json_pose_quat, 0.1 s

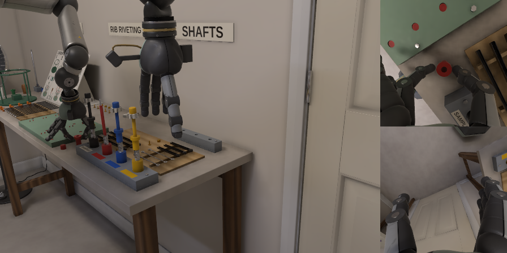R 483 -373 274, 0 0 -100, 0 100 0, 126, tips 0 -75 145, 23 74 147, 0 74 147, -23 74 147. L 320 299 40, 2 26 -97, 97 -23 -4, 31, tips 0 25 145, 23 -102 129, 0 -23 147, -23 -99 133. Base. Camera 325 -989 465, 30 90 -32, 94 -33 -4
{"right": {"position": [0.483, -0.373, 0.274], "rotation": [0.001, 0.000, -1.000, 0.000], "gripper": 0.126, "thumb": [0.000, -0.075, 0.145], "index": [0.023, 0.074, 0.147], "middle": [0.000, 0.074, 0.147], "ring": [-0.023, 0.074, 0.147]}, "left": {"position": [0.320, 0.299, 0.040], "rotation": [0.094, -0.778, -0.615, -0.090], "gripper": 0.031, "thumb": [0.000, 0.025, 0.145], "index": [0.023, -0.102, 0.129], "middle": [0.000, -0.023, 0.147], "ring": [-0.023, -0.099, 0.133]}, "base": [0.000, 0.000, 0.000]}

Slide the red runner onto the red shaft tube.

{"right": {"rotation": [0.001, 0.000, -1.000, -0.001]}, "left": {"position": [0.320, 0.298, 0.037], "rotation": [0.093, -0.778, -0.615, -0.090], "gripper": 0.021, "thumb": [0.000, 0.020, 0.145], "middle": [0.000, -0.017, 0.147], "ring": [-0.023, -0.102, 0.129]}}
